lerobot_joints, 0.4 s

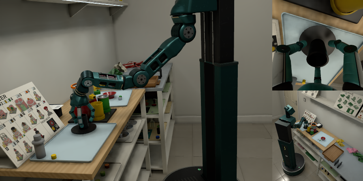R joints -6 47 59 -28 -78 -135, 666 11 830, 0 0 -100, -76 65 0, 70, tips 0 -44 152, 37 22 152, -37 21 153. Torso joints 594. Base. Camera 659 1332 1320, -21 -94 -26, -97 24 -9
{"j1.pos": -6.1, "j2.pos": 47.3, "j3.pos": 58.7, "j4.pos": -28.3, "j5.pos": -77.7, "j6.pos": -134.7, "grip.pos": 47, "thumb_x.pos": 0.0, "thumb_y.pos": -43.5, "thumb_z.pos": 152.4, "index_x.pos": 37.3, "index_y.pos": 21.5, "index_z.pos": 152.4, "middle_x.pos": -37.0, "middle_y.pos": 21.4, "middle_z.pos": 152.7, "t1.pos": 593.6, "forward.pos": 0.0, "left.pos": 0.0, "turn_left.pos": 0.0}

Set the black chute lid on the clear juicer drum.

{"j1.pos": -6.1, "j2.pos": 46.8, "j3.pos": 57.3, "j4.pos": -28.6, "j5.pos": -75.9, "j6.pos": -133.7, "grip.pos": 47, "thumb_x.pos": 0.0, "thumb_y.pos": -43.3, "thumb_z.pos": 152.4, "index_x.pos": 37.2, "index_y.pos": 21.8, "index_z.pos": 152.9, "middle_x.pos": -37.3, "middle_y.pos": 21.8, "middle_z.pos": 152.8, "t1.pos": 593.6, "forward.pos": -0.1, "left.pos": 0.0, "turn_left.pos": 0.0}
